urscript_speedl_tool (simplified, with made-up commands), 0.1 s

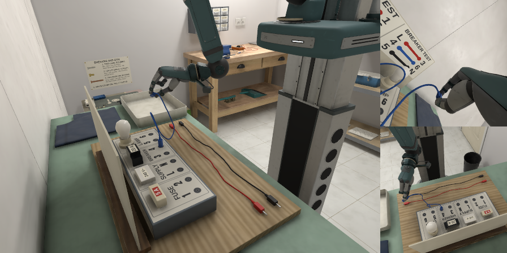R -137 262 761, -70 71 4, -71 -69 -15, 1, tips 15 35 124, 17 57 125, 7 45 62. Camera 461, -2 47 88, 100 5 0

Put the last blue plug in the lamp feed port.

speedl(in_tool([0.052, 0.034, -0.009, 0.02, 0.63, 0.66]), a=5)
rq_move(255)
set_thumb([0.000, -0.050, 0.010])
set_index([-0.012, 0.041, 0.021])
set_middle([0.000, 0.000, 0.000])
